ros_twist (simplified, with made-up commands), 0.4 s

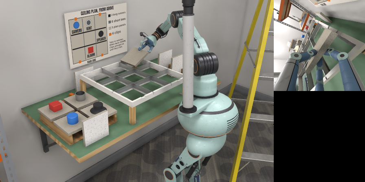R 552 -81 205, -1 91 -42, 0 -42 -91, 21, tips 0 -17 147, 17 10 147, -16 10 146. Base. Camera -790 1264 891, 63 -62 -47, -70 -72 0

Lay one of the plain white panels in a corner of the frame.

twist: {linear: {x: 0.001, y: -0.002, z: -0.083}, angular: {x: 0.13, y: 0.01, z: 0.01}}
gripper: {position: 0.006}
thumb: {thumb_x: 0.000, thumb_y: 0.000, thumb_z: 0.000}
index: {index_x: 0.000, index_y: 0.000, index_z: 0.000}
middle: {middle_x: 0.000, middle_y: 0.000, middle_z: 0.000}
cmd_vel: {linear: {x: 0.000, y: 0.000}, angular: {z: 0.000}}
